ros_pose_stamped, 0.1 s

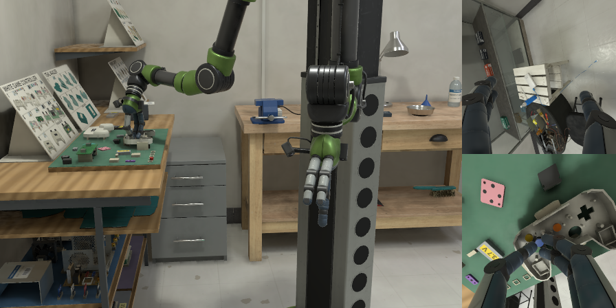R 330 -606 61, 0 0 -100, -80 -61 0, 4, tips 0 -11 145, 12 12 147, -12 6 145. L 346 469 131, 43 40 -81, -60 -54 -59, 126, tips 0 75 145, 12 -74 147, -12 -74 147. Base. Camera 927 1158 474, -48 -84 -26, -87 50 -1
right_pose: {position: {x: 0.3299, y: -0.6061, z: 0.0612}, orientation: {x: -0.896, y: 0.444, z: -0.001, w: 0.001}}
right_gripper: {position: 0.0036}
right_thumb: {thumb_x: 0.0000, thumb_y: -0.0113, thumb_z: 0.1452}
right_index: {index_x: 0.0115, index_y: 0.0123, index_z: 0.1474}
right_middle: {middle_x: -0.0115, middle_y: 0.0064, middle_z: 0.1453}
left_pose: {position: {x: 0.3460, y: 0.4694, z: 0.1308}, orientation: {x: -0.869, y: 0.387, z: -0.121, w: 0.286}}
left_gripper: {position: 0.1261}
left_thumb: {thumb_x: 0.0000, thumb_y: 0.0752, thumb_z: 0.1454}
left_index: {index_x: 0.0115, index_y: -0.0741, index_z: 0.1465}
left_middle: {middle_x: -0.0115, middle_y: -0.0741, middle_z: 0.1465}
base: {forward: 0.0000, left: 0.0000, turn_left: 0.000}

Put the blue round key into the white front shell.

right_pose: {position: {x: 0.3301, y: -0.6062, z: 0.0611}, orientation: {x: -0.896, y: 0.444, z: -0.001, w: 0.001}}
right_gripper: {position: 0.0064}
right_thumb: {thumb_x: 0.0000, thumb_y: -0.0133, thumb_z: 0.1452}
right_index: {index_x: 0.0115, index_y: 0.0143, index_z: 0.1474}
right_middle: {middle_x: -0.0115, middle_y: 0.0084, middle_z: 0.1452}
left_pose: {position: {x: 0.3462, y: 0.4693, z: 0.1308}, orientation: {x: -0.869, y: 0.386, z: -0.121, w: 0.285}}
base: {forward: 0.0000, left: 0.0002, turn_left: 0.000}
